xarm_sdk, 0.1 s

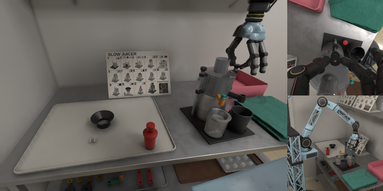R 596 -282 292, 0 0 -100, -99 -15 0, 24, tips 0 -24 176, 30 95 176, 0 23 178, -30 94 176. Camera 83 333 500, 83 -24 -51, -28 -96 1
arm.set_servo_cartesian([596.0, -281.6, 292.4, -179.8, -0.2, -81.3])
arm.set_gripper_position(132)
arm.move_thumb(0.0, -24.3, 175.8)
arm.move_index(30.3, 94.7, 176.1)
arm.move_middle(0.0, 22.6, 177.8)
arm.move_ring(-30.3, 94.5, 176.3)

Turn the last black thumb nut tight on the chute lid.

arm.set_servo_cartesian([595.7, -282.0, 291.2, -179.9, -0.3, -81.0])
arm.set_gripper_position(134)
arm.move_thumb(0.0, -24.2, 175.5)
arm.move_index(30.3, 94.5, 176.2)
arm.move_middle(0.0, 22.5, 177.3)
arm.move_ring(-30.3, 94.1, 176.5)
